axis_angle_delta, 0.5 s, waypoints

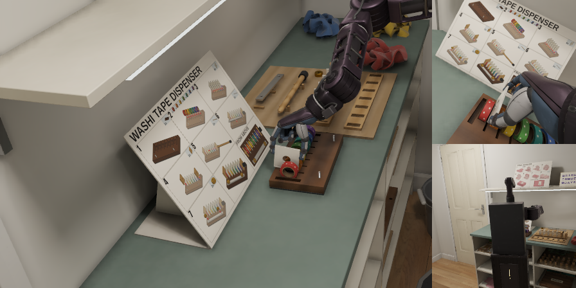R 591 68 76, 20 26 -94, 96 -26 13, 37, tips 12 5 104, 13 72 105, 6 37 53, -8 34 48, -18 34 44. Base. Camera 530 1129 785, 18 -83 -53, -98 -12 -14

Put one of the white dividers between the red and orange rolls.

position: -0.3 0.0 -0.2; rotation: 0.96 -0.29 -0.02 0.7; gripper: 2.2; thumb: 0.0 1.5 -0.1; index: 0.1 -1.5 -0.1; middle: 0.0 0.0 0.0; ring: 0.0 0.0 0.1; little: 0.0 0.0 0.0
base: 0.0 0.0 0.0
